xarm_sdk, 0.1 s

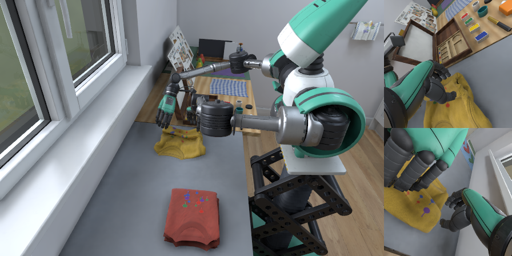R 576 -222 85, 26 1 -97, -7 100 -1, 41, tips 15 19 124, 21 74 125, 4 74 125, -13 75 122, -27 77 109. L 419 -223 89, 3 0 -100, -18 98 0, 44, tips 15 -17 125, 21 -76 125, 4 -76 125, -13 -77 122, -28 -79 109. Base. Camera 356 834 783, 7 -83 -56, -99 -11 4
right.set_servo_cartesian([576.3, -221.6, 85.2, -179.6, 15.0, -176.0])
right.set_gripper_position(359)
right.move_thumb(15.2, 18.8, 124.3)
right.move_index(20.9, 74.4, 125.4)
right.move_middle(4.0, 74.2, 125.5)
right.move_ring(-12.7, 74.9, 121.7)
right.move_little(-27.2, 76.6, 109.5)
left.set_servo_cartesian([419.3, -222.9, 89.3, -179.8, 1.8, -169.5])
left.set_gripper_position(389)
left.move_thumb(15.2, -17.4, 124.6)
left.move_index(20.9, -76.3, 125.4)
left.move_middle(4.1, -76.5, 125.4)
left.move_ring(-12.6, -77.0, 122.0)
left.move_little(-27.6, -78.9, 109.2)
base.move(0.0, 0.0, 0.0)

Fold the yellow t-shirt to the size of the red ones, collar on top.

right.set_servo_cartesian([576.8, -213.5, 96.3, -179.6, 14.9, -174.0])
right.set_gripper_position(362)
right.move_thumb(15.2, 18.9, 124.3)
right.move_index(21.0, 74.4, 125.4)
right.move_middle(3.8, 74.4, 125.3)
right.move_ring(-12.8, 74.7, 121.5)
right.move_little(-27.1, 76.8, 109.5)
left.set_servo_cartesian([419.0, -214.5, 99.7, -179.5, 1.9, -163.7])
left.move_thumb(15.1, -17.2, 124.8)
left.move_index(20.9, -76.1, 125.4)
left.move_middle(4.1, -76.7, 125.5)
left.move_ring(-12.4, -76.6, 122.1)
left.move_little(-27.1, -78.6, 109.1)
base.move(-0.2, 0.0, 0.0)
